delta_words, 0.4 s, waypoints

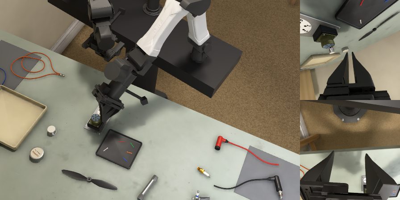R -67 1115 994, 3 100 3, 83 -1 -56, 75. L -71 1126 681, -58 63 -51, 45 -27 -85, 9. Camera 1225, 6 82 56, 100 -8 0

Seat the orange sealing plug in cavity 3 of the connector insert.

R right 0 L right 38 down 10 near 41 tipaway 5 cw 13 tipright 28
